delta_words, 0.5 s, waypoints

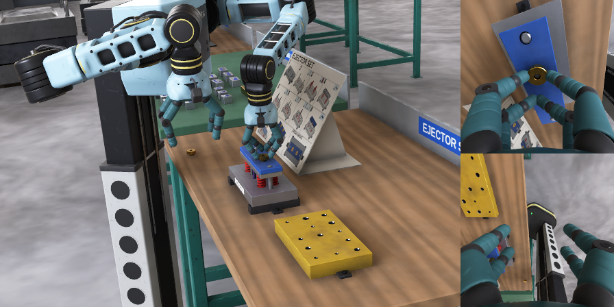R -109 404 1261, -3 99 14, -97 0 -25, 70, tips 19 -44 131, 19 43 131, -19 43 131, -19 -43 131. L 38 575 1601, 0 100 9, -100 0 5, 19, tips 19 18 131, 19 -18 131, -19 -6 127, -19 4 126. Base. Camera 1521, -3 34 94, 100 8 0

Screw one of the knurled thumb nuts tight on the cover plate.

R right 0 open 1t500500500i500500500m500500500r500499500 L right 8 near 2 cw 24 close 14t500474487i500537478m500522485r500478485 B500500500
